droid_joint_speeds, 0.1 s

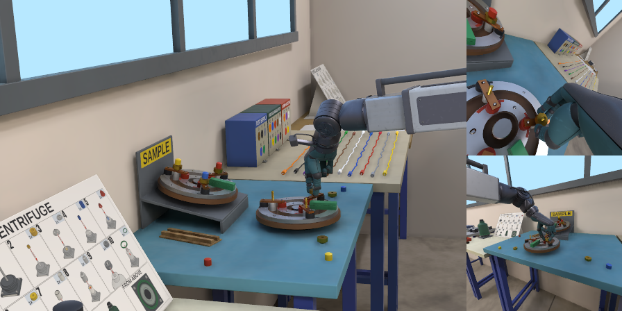R joints 15 82 70 -32 -62 64, 631 -241 924, 1 1 -100, 37 -93 -1, 16, tips 15 32 122, 24 63 123, 6 62 122, -8 28 64, -17 31 57. Torso joints 700. Base. Camera 368 1379 1369, 28 -94 -21, -96 -27 -4

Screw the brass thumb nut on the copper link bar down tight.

[-0.13, 0.05, 0.201, -0.12, -1.26, 1.69, 0.99, 0.000, 0.000, 0.000, 0.000, 0.000, 0.000, 0.000, 0.000, 0.000, 0.000, 0.000, 0.000, 0.000, 0.000, 0.000, 0.000, 0.000, 0.000, 0.00]
